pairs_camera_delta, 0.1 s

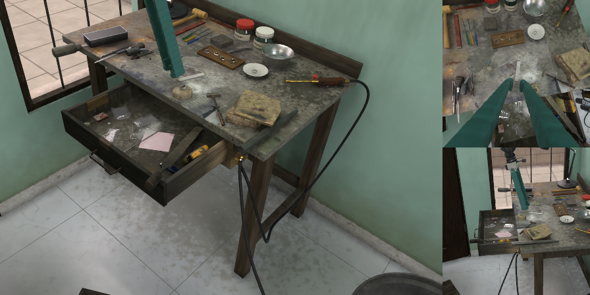R -155 -262 1285, 13 65 74, 54 58 -61, 27. Camera 1486, 8 -75 -65

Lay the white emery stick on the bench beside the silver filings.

position x=-19 y=-22 z=-38 rotation rx=+2.3 ry=-1.0 rz=-4.1 grip=+34
